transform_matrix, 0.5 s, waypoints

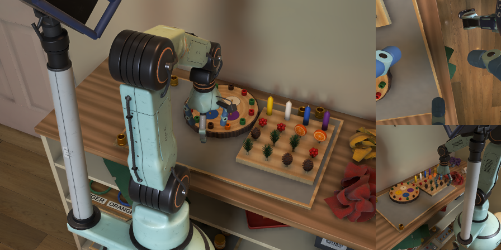R 262 12 266, 0 -1 -100, -75 66 0, 80, tips 0 -54 147, 39 23 147, -39 23 147. Base. Camera -690 -456 1258, 64 35 -68, 45 -89 -4
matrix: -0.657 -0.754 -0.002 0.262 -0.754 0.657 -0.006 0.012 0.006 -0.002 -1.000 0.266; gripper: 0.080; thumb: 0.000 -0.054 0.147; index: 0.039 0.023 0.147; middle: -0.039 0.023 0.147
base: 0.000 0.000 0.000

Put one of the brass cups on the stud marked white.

matrix: -0.252 -0.968 0.002 0.280 -0.968 0.252 0.005 0.124 -0.005 0.000 -1.000 0.221; gripper: 0.050; thumb: 0.000 -0.034 0.147; index: 0.027 0.015 0.147; middle: -0.027 0.015 0.147
